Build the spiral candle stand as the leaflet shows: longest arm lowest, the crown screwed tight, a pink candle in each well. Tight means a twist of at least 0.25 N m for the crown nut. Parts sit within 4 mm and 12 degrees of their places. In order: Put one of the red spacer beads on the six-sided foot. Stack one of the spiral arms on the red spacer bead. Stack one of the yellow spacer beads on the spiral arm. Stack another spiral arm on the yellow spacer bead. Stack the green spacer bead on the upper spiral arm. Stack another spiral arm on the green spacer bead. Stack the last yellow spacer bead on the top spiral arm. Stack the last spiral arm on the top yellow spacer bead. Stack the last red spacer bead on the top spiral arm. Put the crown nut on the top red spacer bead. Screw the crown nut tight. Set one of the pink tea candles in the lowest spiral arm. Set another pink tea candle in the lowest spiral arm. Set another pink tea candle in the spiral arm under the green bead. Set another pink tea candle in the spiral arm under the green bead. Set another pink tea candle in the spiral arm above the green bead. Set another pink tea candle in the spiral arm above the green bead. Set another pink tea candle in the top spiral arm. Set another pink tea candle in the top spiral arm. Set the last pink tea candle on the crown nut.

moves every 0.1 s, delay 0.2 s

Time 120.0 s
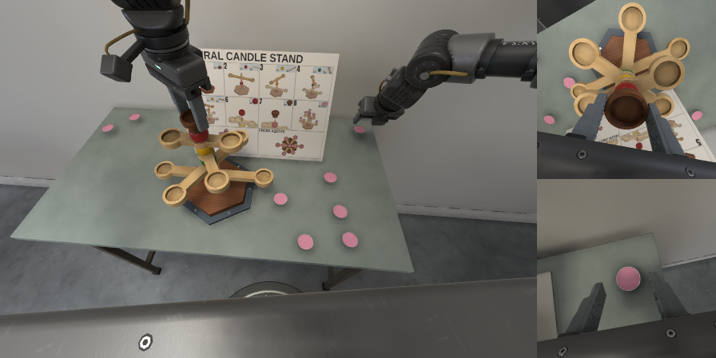C556 R581616390504587550600500492055e619531317 L463569333500600500449500586049e410486301 E496555

L500500500500555500500e504492494
L500500500500555500500
L500500500500556500500
L500500500500555500500e505493494
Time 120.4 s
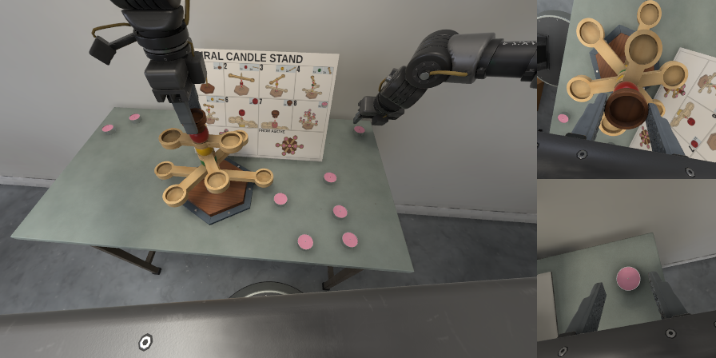C556 R581617390504587550600500492055e619531317 L463569333500600500515500599049e411484298 E496555

L500500500500556500500
L500500500500556500500
L500500500500555500500e506493494
L500500500500555500500
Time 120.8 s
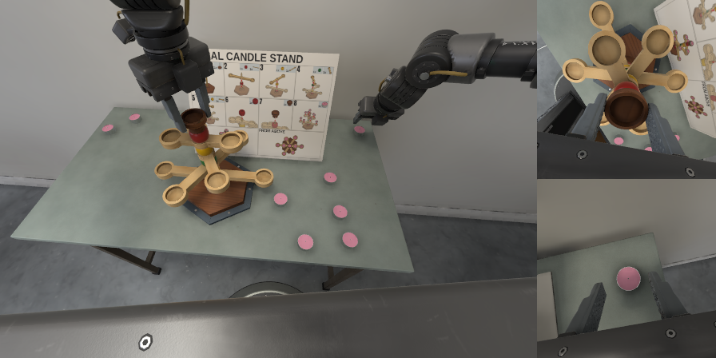C556 R581617390504587550600500492055e619531317 L463569333500600500580500559049e412481296 E496555

L500500500500555501500
L500500500500556500500
L500500500500555500500e506492494
L500500500500556500500
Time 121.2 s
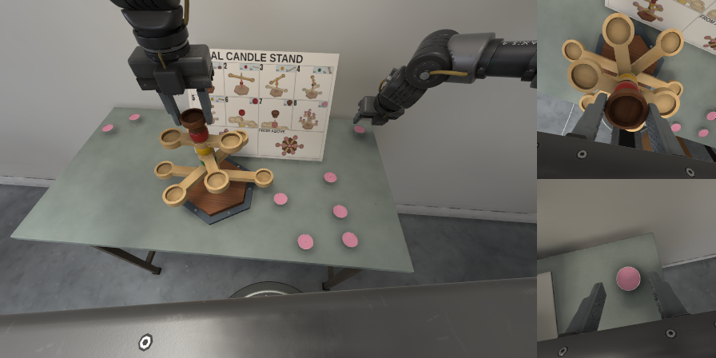C556 R581616390504587550600500492055e619531317 L463569333500600500599500486049e414478294 E496555

L500500500500557500500
L500500500500556500500e500500499
L500500500501555500500
L500500500501556500500
